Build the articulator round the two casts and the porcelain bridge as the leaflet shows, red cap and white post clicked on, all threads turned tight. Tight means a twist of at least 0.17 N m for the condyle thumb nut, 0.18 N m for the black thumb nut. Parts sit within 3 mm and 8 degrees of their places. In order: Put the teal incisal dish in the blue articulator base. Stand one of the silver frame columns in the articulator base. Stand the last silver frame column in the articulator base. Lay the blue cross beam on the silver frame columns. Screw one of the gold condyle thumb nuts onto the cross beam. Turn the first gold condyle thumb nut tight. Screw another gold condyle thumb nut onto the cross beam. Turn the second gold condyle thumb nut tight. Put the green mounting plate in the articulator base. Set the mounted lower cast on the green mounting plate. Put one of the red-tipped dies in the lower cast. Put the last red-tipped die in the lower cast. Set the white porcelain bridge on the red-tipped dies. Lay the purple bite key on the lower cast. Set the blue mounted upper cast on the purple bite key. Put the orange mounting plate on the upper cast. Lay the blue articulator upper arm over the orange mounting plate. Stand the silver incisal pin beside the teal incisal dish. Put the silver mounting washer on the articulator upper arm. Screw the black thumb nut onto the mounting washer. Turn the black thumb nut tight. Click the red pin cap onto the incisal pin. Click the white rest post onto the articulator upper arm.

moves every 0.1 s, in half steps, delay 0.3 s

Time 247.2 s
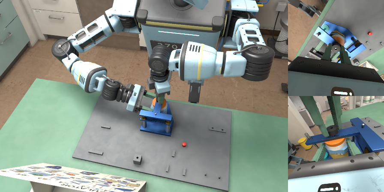C550 R509713412594527478478499403064e401691476 L507702412499600498515499401026e584645400

L499502502499620496500
L499502502501620496500
L499502502501620498500e501510498
L499502502501620498500
L499502502499620497500
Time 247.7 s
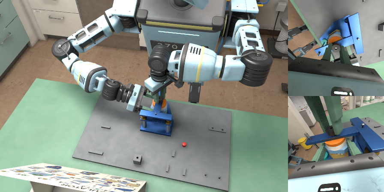C550 R509713412594527478478499403064e401691476 L507702412500600498418499443025e583650400

L500502500499620497500
L500502500499620497500
L500502500499618496500
L499502502499614497500
L500502500499588497500
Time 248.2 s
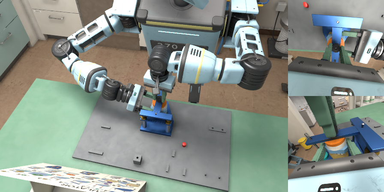C550 R509713412594527478478499403064e401691476 L507702412499600498413500549025e583654399

L502502501501556498514
L502502501500526500500
L500502500498508499500
hold
L500500500500492500500
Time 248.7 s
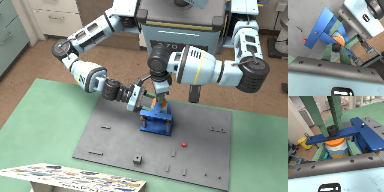C550 R509713412594527478478499403064e401691476 L507702412500600498481502598025e582656399

L500500500501450503500e504486501
L500498500501406503500
L500498500499386502500
L500500500499382502500
L500500500501380503500
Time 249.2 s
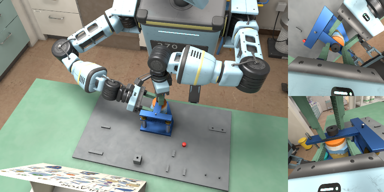C550 R509713412594527478478500403064e401691476 L507702412500600498470502595039e583656399

L500500500501380503500
L500500500501380503500e501484503
L500500500499380502500
L500498500499380502500
L500500500501380503500
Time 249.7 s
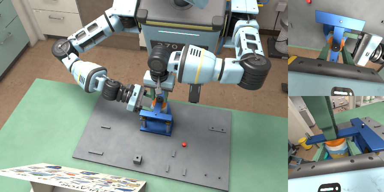C550 R509713412594527478478500403064e401691476 L507702412500600498402500517039e583653399

L500500500501382504500e503482503
L500500500499382502500
L500500500499382502500
L500500500501382503500
L501500498501380503500
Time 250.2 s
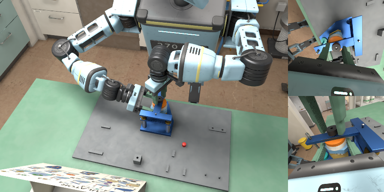C550 R509713412594527478478500403064e401691476 L507702412500600498441498419039e583648400

L500500500499380502500e500476506
L500500500499382502500
L500500500499380502500
L500498500499380502500e500476506
L500500500499380502500
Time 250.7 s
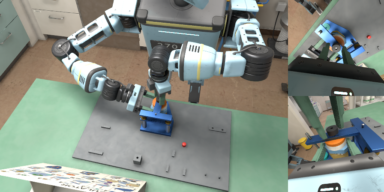C550 R509713412594527478478500403064e401691476 L507702412500600498546499411039e583644401

L500500500501380503500e498468512
L500502500501382504500
L500498500499380502500
L500498500501386503500
L500498500499412502500
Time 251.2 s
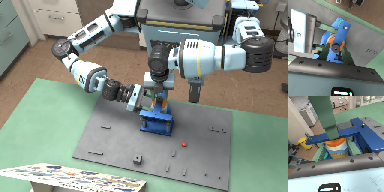C550 R509713412594527478478499403064e401690476 L507702412500600498600500502039e583637403

L500500500500444500461
L500500500500474500500
L500502500500492500500
hold
hold
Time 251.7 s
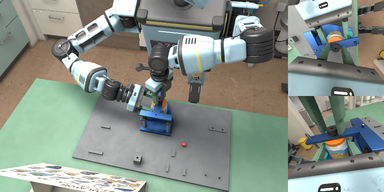C550 R509713412594527478478499403064e401691476 L507702412500600498562502578031e582631406

hold
L500502500500550500500
L500502500501598498500
L500502500501618498500
L500502500501622498500
L500502500499620497500
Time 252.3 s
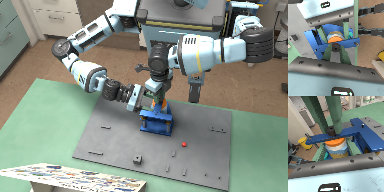C550 R509713412594527478478499403064e401691476 L507702412500600498569502572025e582632405

L500502500499620497500
L500504500499622497500e500518494
L501504498499622497500
L500504500499620497500
L501504498499620497500
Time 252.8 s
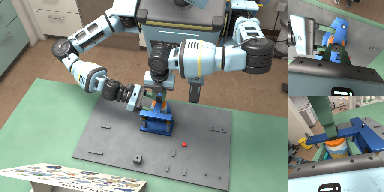C550 R509713412594527478478499403064e401691476 L507702412499600498596500471025e583640402

L500504500499622497500
L500504500499620497500
L500504500499622497500
L500504500499620497500e499512497
L500504500499620497500
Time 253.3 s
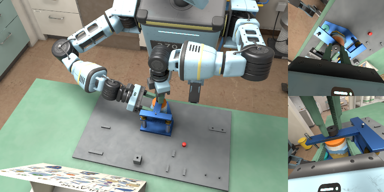C550 R509713412594527478478499403064e401691476 L507702412499600499516499401025e584645401

L500504500499620497500
L500504500501620498500
L500504500501620498500
L499504502499620497500
L499504502499620497500
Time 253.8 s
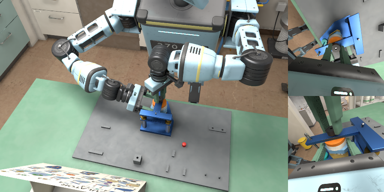C550 R509713412594528478478499403064e401691476 L507702412500600498418499442025e583650400

L499504502501620498500e496512499
L500504500501620498500
L499504502501622498500
L499504502499616497500
L499504502501590498500
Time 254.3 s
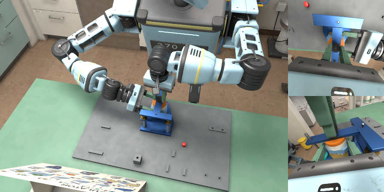C550 R509713412594528478478499403064e401690476 L507702412500600498412501547025e583654399

L500504500500558500514
L502504501500528500500
L500502500
hold
L500498500500492500500
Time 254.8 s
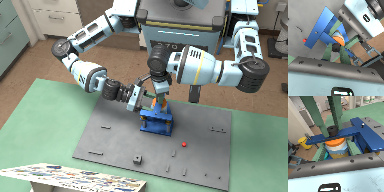C550 R509713412594528478478499403064e401690476 L507702412500600498481502598030e582656399

L500498500499452502500e504486501
L500498500501406503500
L500498500501386503500
L500500500501380503500
L500500500499380502500
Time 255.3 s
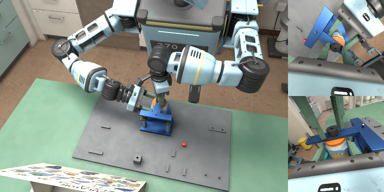C550 R509713412594528478478499403064e401691476 L507702412500600498470502595039e583656399

L500500500499380502500e501484503
L500500500501380503500
L500500500501380503500
L500500500501380503500
L500500500499382502500e503480503
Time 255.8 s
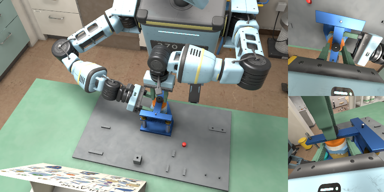C550 R509713412594528478478499403064e401690476 L507702412500600498402500517039e583652399

L500500500499380502500
L500500500499380502500
L500500500501380503500
L500500500501380504500
L500500500499380502500e503478505
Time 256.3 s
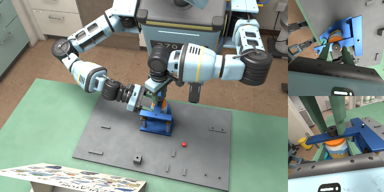C550 R509713412594527478478499403064e401691476 L507702412500600498441498420039e583648400

L500500500499380502500
L498498499499380502500
L500500500501380503500e500476506
L500500500501380503500
L500500500499380502500
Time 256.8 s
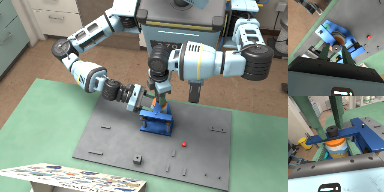C550 R509713412594528478478499403064e401691476 L507702412500600498546498411039e583644401

L500500500499382502500
L500500500499380502500
L503500499501380503500e498470512
L500500500501386503500
L500500500499412502500
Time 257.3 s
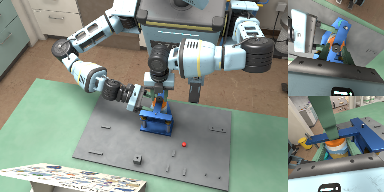C550 R509713412594528478478499403064e401691476 L507702412500600498600500502039e583638403

L500500500499444502461
L500498500500474500500
L500500500500492500500
hold
hold
